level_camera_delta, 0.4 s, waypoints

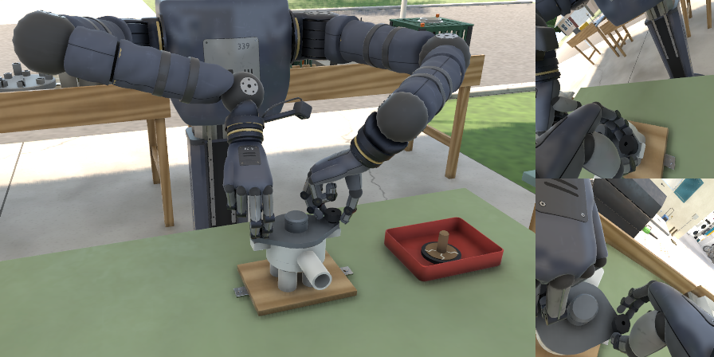R -15 424 734, -1 100 0, 13 0 -99, 29, tips 15 24 125, 25 68 125, 5 67 125, -10 42 56, -22 42 51. L 113 425 777, 1 100 1, 88 0 -48, 28, tips 14 -24 124, 24 -67 125, 5 -68 125, -10 -42 56, -22 -41 51. Base. Camera 558, 0 42 91, 100 0 0

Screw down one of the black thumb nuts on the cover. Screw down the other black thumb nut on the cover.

R499500500500409500503t500499500i500502500m500501500r500500504l500498503 L500499500499409500505t501502500i500496500m501497500r500502508l501502507 B500500500
